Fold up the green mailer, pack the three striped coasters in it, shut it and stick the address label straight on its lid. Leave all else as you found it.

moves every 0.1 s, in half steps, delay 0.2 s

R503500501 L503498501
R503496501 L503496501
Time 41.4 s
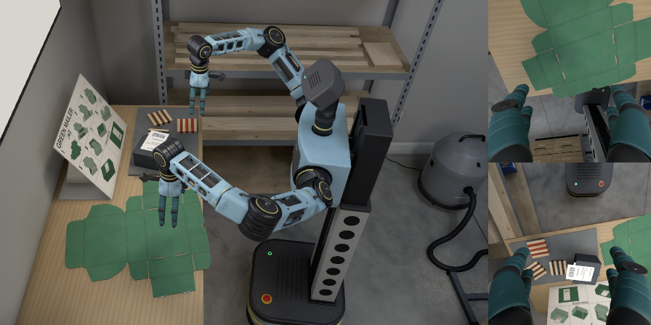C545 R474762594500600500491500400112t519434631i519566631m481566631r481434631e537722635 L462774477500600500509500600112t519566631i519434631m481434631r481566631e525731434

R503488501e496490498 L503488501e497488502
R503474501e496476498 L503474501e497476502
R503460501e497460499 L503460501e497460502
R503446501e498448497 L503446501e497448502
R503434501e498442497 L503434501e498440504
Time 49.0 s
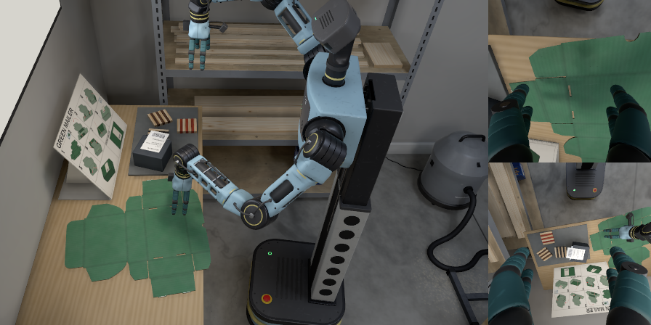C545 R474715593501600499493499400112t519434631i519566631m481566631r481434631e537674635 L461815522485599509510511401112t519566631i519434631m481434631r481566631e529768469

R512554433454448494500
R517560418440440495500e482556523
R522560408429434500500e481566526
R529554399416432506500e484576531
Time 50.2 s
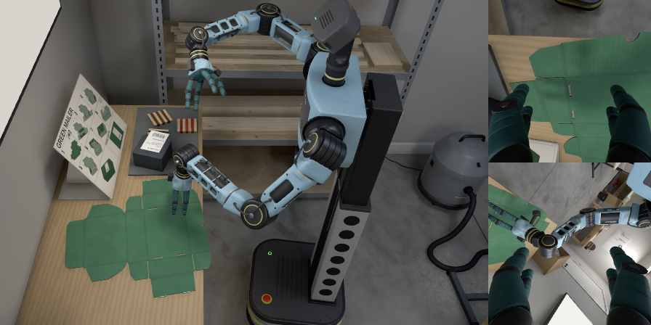C545 R481731554517541411571432482112t519434631i519566631m481566631r481434631e533706648 L461815522485599509510511401112t519566631i519434631m481434631r481566631e529768469

R352540494448598533500
R317568495468614501500 L502498499
R309598500481620474500
R321630516487622454500
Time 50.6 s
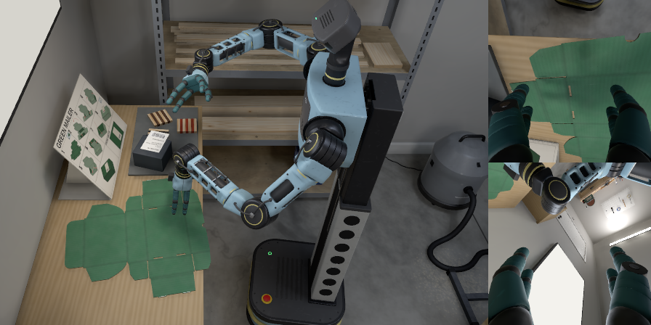C545 R465732552477501403582447480112t519434631i519566631m481566631r481434631e539723651 L461815522485598509510510401112t519566631i519434631m481434631r481566631e529768469

R353662536494620438500
R396696556499618427500e494616416
R443722571506612416500e506612411
R490734586519604410500e515606410
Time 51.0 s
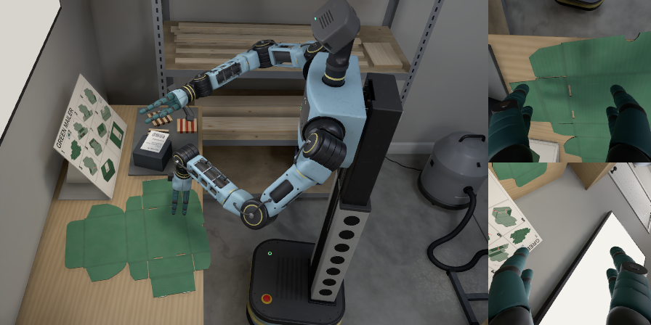C545 R435752555425508434543430443112t519434631i519566631m481566631r481434631e535739642 L461815522485599509510511401112t519566631i519434631m481434631r481566631e529768469

R526722609540588406500e514584418
R543678624563556408500e507554436
R546620625572520415500e494524457
R544568612567488422500e486504474
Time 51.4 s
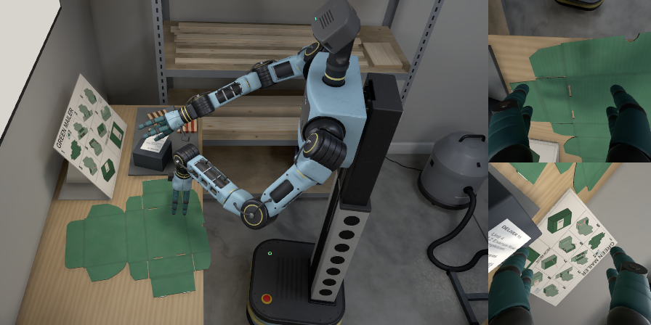C545 R431787570415550482475434429112t519434631i519566631m481566631r481434631e536755630 L461815522485599509510511401112t519566631i519434631m481434631r481566631e529768469

R541534592554466428500e480492484
R543514572539452435500e479488489
R546504554528446440500e480486491
R548498538517444444500e481486493
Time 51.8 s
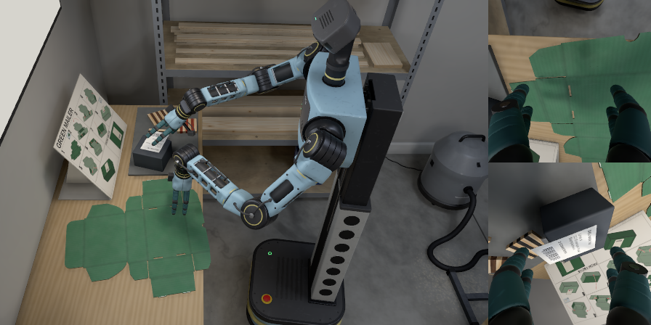C545 R438800588443582504460476411112t519434631i519566631m481566631r481434631e536758625 L461815522485599509510511401112t519566631i519434631m481434631r481566631e529768469

R546492528508444452500e481486493
R542488518501446460500e484486493
R538484512498450466500e487488494
R535484506495456473500e487490494
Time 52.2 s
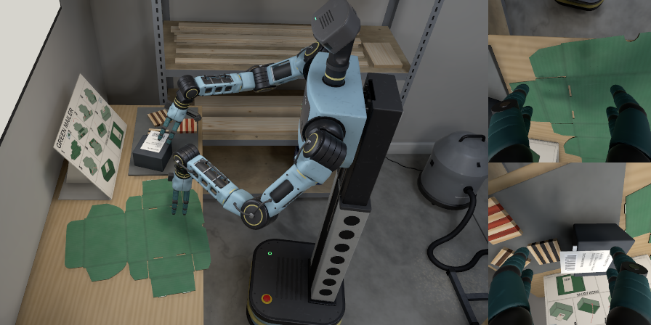C545 R446800594468595499484493401112t519434631i519566631m481566631r481434631e534756625 L461815522485598509510511401112t519566631i519434631m481434631r481566631e529768469

R530486502493464478500e490492495
R522488501493472485500e491494496
R514492500496480490500
R509494499
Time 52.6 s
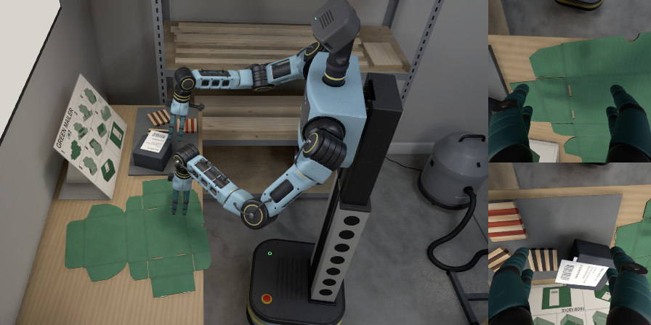C545 R451798595483598490507491401112t519434631i519566631m481566631r481434631e533755624 L461815522485599509510511401112t519566631i519434631m481434631r481566631e529768469

hold
hold
hold
hold
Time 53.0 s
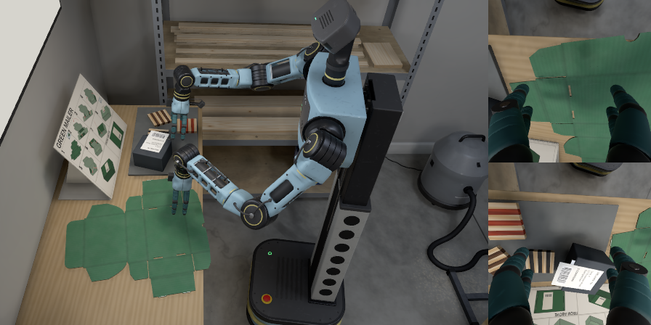C545 R452798595487598488513490401112t519434631i519566631m481566631r481434631e532754624 L461815522485599509510511401112t519566631i519434631m481434631r481566631e529768469

hold
hold
R504498500
hold
hold
R503498498
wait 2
B501502501
B505510503
R502498499 B510522506
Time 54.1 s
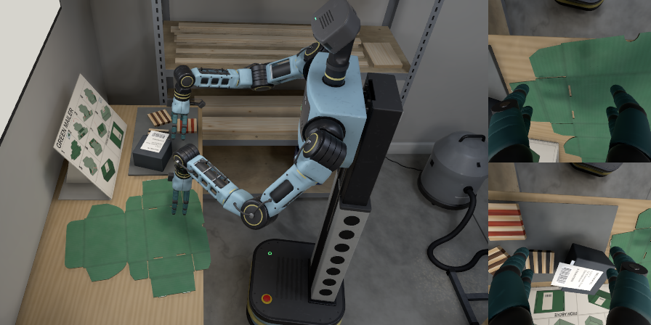C545 R453798595487598488513490401112t519434631i519566631m481566631r481434631e532754625 L461815522485599509510511401112t519566631i519434631m481434631r481566631e529768469

B516534509
B520545513
B524553516
B526558517
